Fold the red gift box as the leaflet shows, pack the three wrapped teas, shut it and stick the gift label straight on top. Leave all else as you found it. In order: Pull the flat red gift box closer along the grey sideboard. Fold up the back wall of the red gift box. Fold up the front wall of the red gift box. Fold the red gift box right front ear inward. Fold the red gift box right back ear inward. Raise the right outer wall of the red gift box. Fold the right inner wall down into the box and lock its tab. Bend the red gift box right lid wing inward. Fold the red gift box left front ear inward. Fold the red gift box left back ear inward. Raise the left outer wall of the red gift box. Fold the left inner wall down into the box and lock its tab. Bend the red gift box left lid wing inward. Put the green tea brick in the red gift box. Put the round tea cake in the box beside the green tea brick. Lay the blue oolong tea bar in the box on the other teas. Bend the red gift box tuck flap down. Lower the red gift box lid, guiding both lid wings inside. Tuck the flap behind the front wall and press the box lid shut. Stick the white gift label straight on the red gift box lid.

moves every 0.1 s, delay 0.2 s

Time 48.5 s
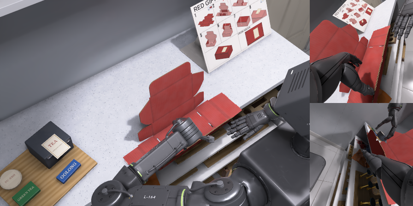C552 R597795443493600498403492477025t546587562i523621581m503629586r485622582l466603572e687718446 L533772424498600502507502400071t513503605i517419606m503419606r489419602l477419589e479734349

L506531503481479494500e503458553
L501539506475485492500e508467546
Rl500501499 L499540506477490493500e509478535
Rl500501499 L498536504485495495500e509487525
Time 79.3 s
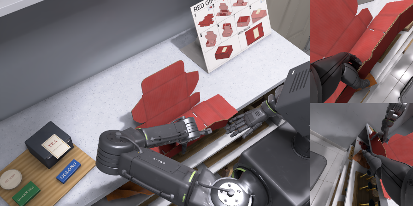C552 R596795445493600498404493473025t547587563i523620581m504629586r486619585l466603571e687722445 L530790425510597478536476410045t513481605i518422604m503425605r490426603l477425591e480708372

R480499522501494499500e483521508 Lt502487497i500501500
R472499531501492499500 Lt502490497
R468498534501491499500 Lt501497498
R466498534500489499500r499502497 Lt500502499i500501500
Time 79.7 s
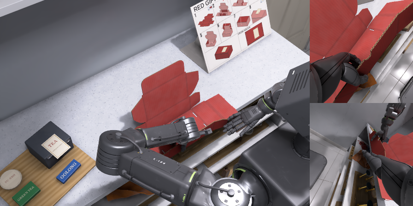C552 R592795450494600498405494468025t547587563i523620581m504629586r486619585l466603571e683727447 L530790425510597478536476410034t515470603i518422604m503424604r490426603l477425591e480708372

R464498532501487498500l501500501
R462498530501485498500r496503496 Lt498509502
R463498528501485498500r497503496l501500500
R472498519501489499500r499503496l500500499 Lt499505502
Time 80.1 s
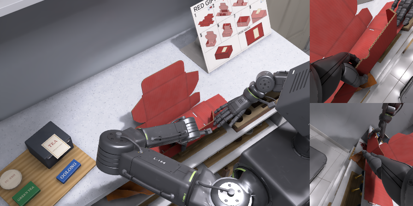C552 R581795461496600497411496455024t547587563i523620581m506627587r486619586l467603572e670737452 L530790425509597478536476410037t515473603i518422604m503425604r490426603l477425591e480708372

Rm498502498l500500499 Lt500500501
R494499502m498502497
Lt501497500
Rm499502497
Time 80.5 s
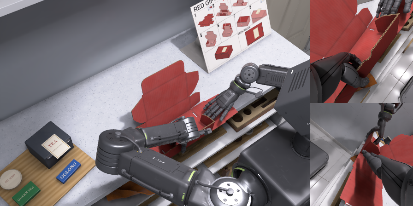C552 R574794466497600498416496446024t547587563i523620581m503628587r485619585l467603571e661741455 L530790425509597478536476410042t514478605i518422603m503425604r490426603l477425591e480708372

hold
Rm500501499
Rm500501499 Lt500499500
R495500497
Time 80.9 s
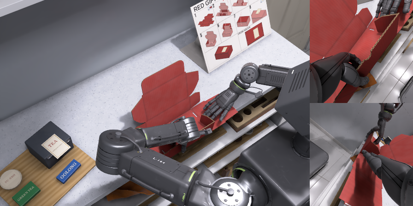C552 R574794466497600498416497446025t547587563i523620581m503629586r485619585l467603571e661741455 L530790425509597478536476410040t514477605i518422603m503425604r490426603l477425591e480708372

R484501492500499500500
R474502486500498500500m501501499
R467502483500497500500
R470502484
R480501489m500499501
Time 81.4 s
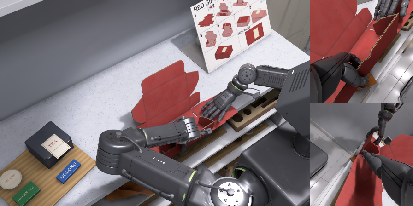C552 R569795464497600498416497446025t547587563i522619582m503629585r485619585l467603571e656744455 L530790425509597478536476410040t514476605i518422603m503425604r490426603l477425591e480708372

R497499500501501500500
R516497516501505499500i500501499
R533495532502508498500t492504499
R544492543501510498500
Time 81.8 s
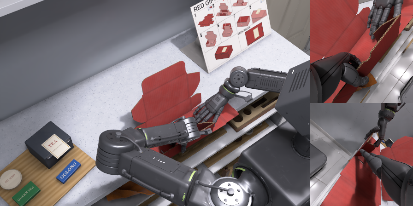C552 R564795461497600497417496444027t552584563i522620582m504629585r485619585l467603571e653745455 L529790425509597477537476410038t514476605i517424603m502426604r490426603l477425591e480708372

R546492548502511497500t498501500
R542491550502513496500t501500500
R526491549502515495500t501500500
R503491547502518494500
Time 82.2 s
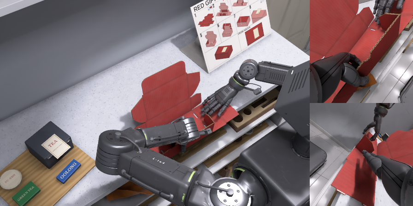C552 R577793475499600499411499453024t546588563i522620581m504629586r485620585l467603571e662739455 L529790425509597477537475410038t514476605i517424603m503426604r490426603l477425591e480708372

R480492542503520492500
R464492538503520491500e457500518
R456494527503515492500t501500500
R455498508502503495500
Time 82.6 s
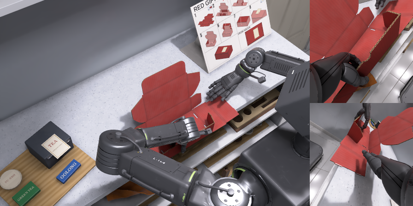C552 R579790490506600501404506472025t547587563i522620581m504629586r485620585l467603571e656738459 L529790425509597477537475410038t514476605i517424603m503426604r490426603l477425591e480708372

R464502489501492500500
R483505477500484505500
R500507471498480508500t499501500
R511509467497479509500
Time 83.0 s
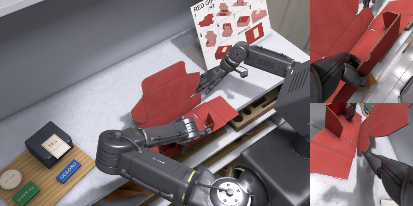C552 R566790493511599502404511475025t548587562i522620581m504629586r485620585l467603571e645739461 L529790425509597477536475410038t514476605i517424603m503426604r490426603l477425591e480708372

R512510462497480508500
R508509456497483506500
R502508453498487504500i503500500
R494508453499490501500i507502498
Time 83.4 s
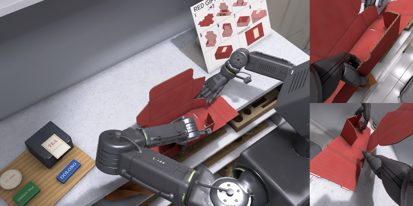C552 R568793483501600501411501455024t547587562i516620582m504629586r485620585l467603571e651741458 L529790425509597477536475410037t514476605i517425603m503427604r490426603l477425591e480708372

R485507456499493500500i511504497
R476508460i516506496m503502499
R469508463t499500500i518507495
R466508465i520511491m504505496
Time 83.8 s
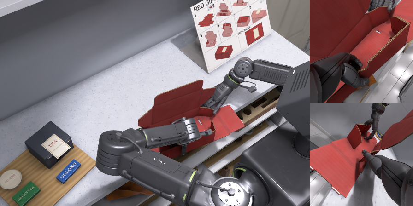C552 R568794471497600499414496449018t548587562i508612588m499623591r485620584l467603571e654744456 L530790424509597477536475410040t512482605i516429604m503428604r490426603l477425591e479708371

R468507470t496501501i521510492m505509490
R475507474t497501501i523515486m505514485 Lt504492500
Rt496502500i518511487m510519482r500502498
Rt499501500i511506490m519523480r502502498
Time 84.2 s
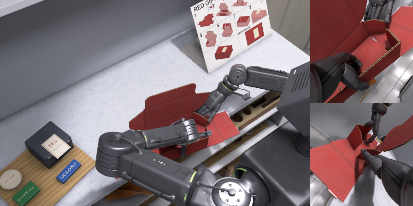C552 R560794463495600498414495450013t548587562i521615587m490610601r484620584l467603571e649747455 L529790423510597478536476410047t508488605i516428604m503428604r490426603l477425591e479708370

Ri506506491m522525478r503502498
Rt501499500i502504493m525526476r504502498
Rt501500500i498504494m527527473
Ri496501499m529527472r505501498
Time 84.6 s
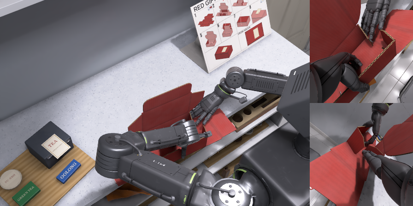C552 R558795462495600499414495450016t546587562i536623575m486610601r482621583l467603571e648747455 L530790423510597479536477410051t507492604i516428604m503428604r490426603l477425591e479708370

Ri494501500m532527470r505501498
Rt499500500i494501500m534527468r506501498
Ri494501499m536527468r506500499
Ri494501499m538526468r507501497
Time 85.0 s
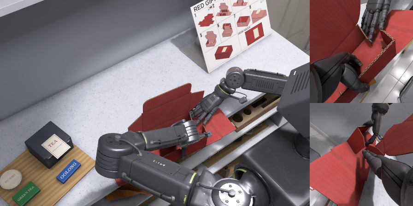C552 R558795462496600499413496450017t547587562i532623577m486610600r482622582l467603571e648747455 L530790423510597479536477410051t507492604i516428604m503428604r490426603l477425591e479708370

Ri494501499m539526468r507500498
Ri498500499m539525469r508501497
Ri497500499r508500497
Ri497500499r509502496
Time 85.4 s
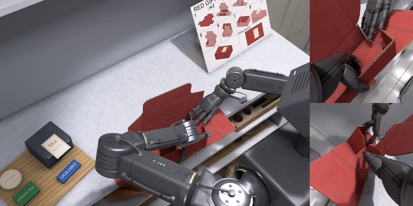C552 R558795462496600499413496450016t546587562i527622580m486611600r482622582l467603571e648747455 L530790423510597479536477410051t507492604i516428604m503428604r490426603l477425591e479708370

Ri496501498m539525469r509503494
Ri498500499m539525470r509503494
Ri499500500m539524470r510504493
Rm539524470r511502497
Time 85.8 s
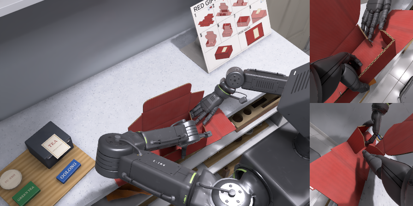C552 R558795462496600499413496451016t546587562i523620582m486611599r483622580l467603571e648747455 L530790423510597479536477410051t507492604i516428604m503428604r490426603l477425591e479708370

Ri500500499m539524470r511502498
Rm539523471r511501499
Rm539523471
Ri500500499m539523471r512501499
R493504491i500503496m539523471
Rm539523472r512501500
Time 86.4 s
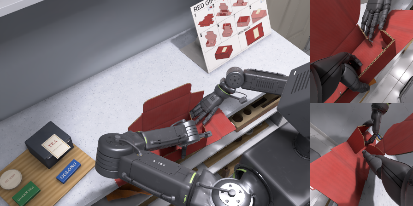C552 R558795462496600499413496451014t546587562i522616586m486611599r484622580l467603571e648747455 L530790423510597479536477410051t507492604i516428604m503428604r490426603l477425591e479708370

Rm539523472r512501500
Rm538522472r513500500
hold
hold
Rr513499500
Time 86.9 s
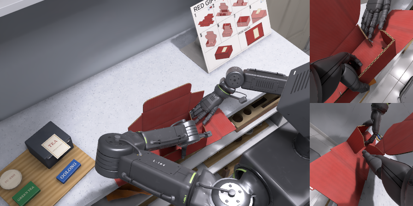C552 R558795462496600498413496451015t547587562i522618585m487611597r484624579l467603571e648747455 L530790423510597479536477410051t507492604i516428604m503428604r490426603l477425591e479708370

Ri501503496m540524473r513496504
Rm540525471r513495506
Rm540526470r513494507
R496502491m541526468
R506501498i500502497m541527467
R518500506m541527466r513494507
R525499511m541526465r513493508
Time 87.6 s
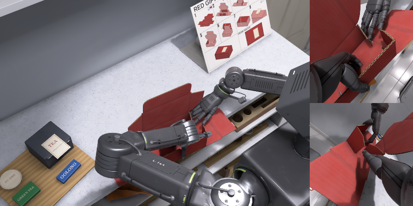C552 R558795462497600498413497451016t546587562i523618584m487613595r484625576l467603571e648747455 L530790423510597479536477410051t507492604i516428604m503429604r490426603l477425591e479708370

R526496512r512492509
R524495512501494500500m539515470r503494508e515488504
R524494512501496500500r499495507 Le505499509
R526493514501500500500m528510473r495497504
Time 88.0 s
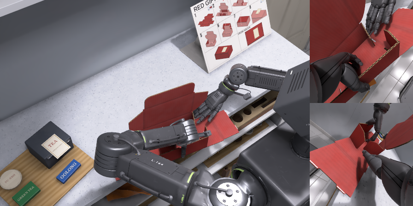C552 R566795467500600499414499449025t546587562i522618584m500630584r490625578l467603571e653744456 L530790424510597479535476409051t507490605i519427604m504427604r490426603l477425591e479708371

R528493519501505499500m493499505
R523495517500506499500m483493518
Rm482491521
Rm488493513
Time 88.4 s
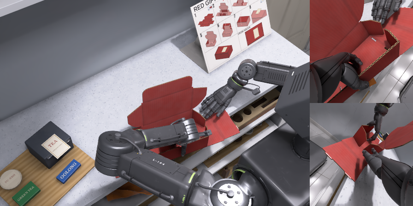C552 R575793472500600500412500452028t546587562i522618584m517637571r485622582l467603571e660740456 L530790424510597478535476410048t509486605i519424604m504425604r490426603l477425591e480707372

Rm493495507
hold
hold
hold
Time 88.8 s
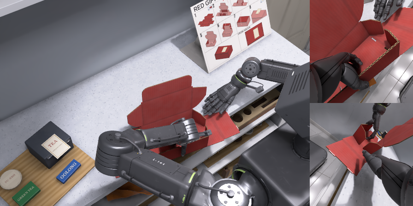C552 R576793473500600500412500453024t546587562i522618584m504629586r485622582l467603571e661739456 L530790424510597478535476409048t509486605i519424604m504425604r490426603l477425591e480707372

hold
R500501502
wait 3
R511501483500507501500 Lt503494500
R522500464500513502500 Lt501497500i500499500
